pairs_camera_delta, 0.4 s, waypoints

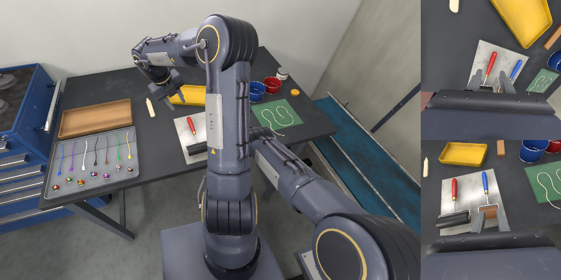R 87 -20 723, -15 -10 98, 98 -14 14, 26. L -129 -143 757, 24 50 83, 81 -58 11, 40. Camera 671, 0 -59 -81

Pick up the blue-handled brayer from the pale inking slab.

R: position x=-20 y=-15 z=+48 rotation rx=+2.4 ry=-1.6 rz=-3.9 | L: position x=+0 y=+0 z=+0
